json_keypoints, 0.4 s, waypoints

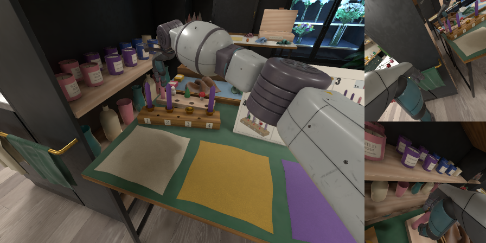R 1017 165 124, 1 0 -100, 89 46 1, 40, tips 21 28 153, 30 88 155, 6 88 155. L 409 599 154, 0 0 -100, -100 0 0, 119, tips 21 13 152, 30 -130 154, 6 -130 154. Base. Head 4 37. Camera 264 6 446, 80 6 -60, 7 -100 0
{"right": {"points": [1016.4, 164.9, 244.2, 990.7, 150.9, 124.1, 1043.7, 178.7, 124.4], "thumb": [21.3, 28.0, 153.0], "index": [29.7, 88.1, 154.5], "middle": [5.8, 88.3, 154.6]}, "left": {"points": [409.1, 599.5, 274.0, 339.6, 599.4, 154.0, 478.6, 599.4, 154.0], "thumb": [21.4, 13.5, 151.9], "index": [29.9, -129.6, 153.6], "middle": [5.7, -130.1, 154.5]}, "base": [0.0, 0.0, 0.000], "head": [0.069, 0.647]}

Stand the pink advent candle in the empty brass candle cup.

{"right": {"points": [1016.2, 165.1, 244.4, 1001.3, 156.7, 124.3, 1032.8, 173.2, 124.5], "thumb": [21.4, 40.9, 153.0], "index": [29.6, 74.1, 154.6], "middle": [5.8, 73.8, 154.6]}, "left": {"points": [409.0, 599.3, 274.1, 339.5, 599.3, 154.1, 478.5, 599.2, 154.1]}, "head": [0.070, 0.646]}
